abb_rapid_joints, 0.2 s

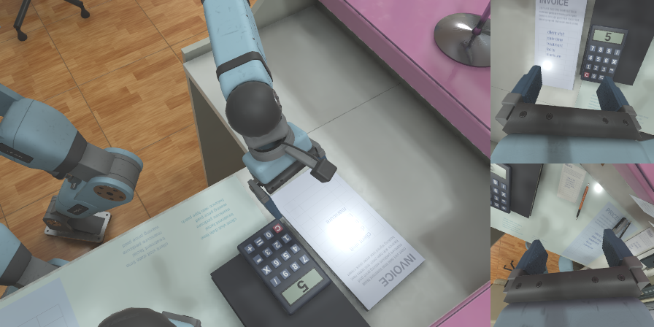R joints 84 51 -78 97 -93 98 -135, 623 -336 277, 0 0 -100, 0 -100 0, 94. L joints 79 14 -86 80 57 -71 27, 715 -14 178, 45 -14 -88, -63 -75 -20, 94. Torso joints 253. Camera 720 -361 815, -13 50 -85, 97 23 -1
T_ROB_R: MoveAbsJ [84.4,51.3,-78.1,96.5,-92.6,97.9,-135.4], vmax, fine, tool0;
T_ROB_R: g_MoveTo 94.0;
T_ROB_L: MoveAbsJ [78.8,13.9,-86.1,79.9,57.3,-71.2,27.0], vmax, fine, tool0;
T_ROB_L: g_MoveTo 94.0;
Set_torso [252.7];

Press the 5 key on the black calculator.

T_ROB_L: MoveAbsJ [79.8,15.2,-86.6,82.0,58.3,-71.8,27.8], vmax, fine, tool0;
